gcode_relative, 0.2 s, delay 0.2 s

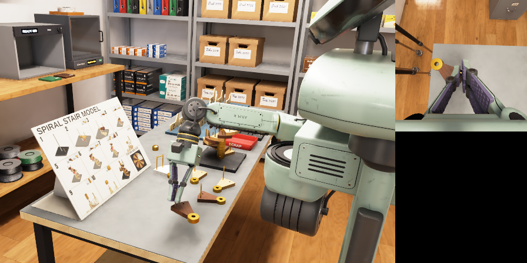R 556 -89 111, -7 49 -87, 99 14 0, 3. Base. Camera 127 628 604, 43 -84 -34, -88 -47 4

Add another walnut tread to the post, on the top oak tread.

G91 G1 X3.3 Y-31.6 Z15.8 A0.1 B-0.1 C-8.5 S0.0
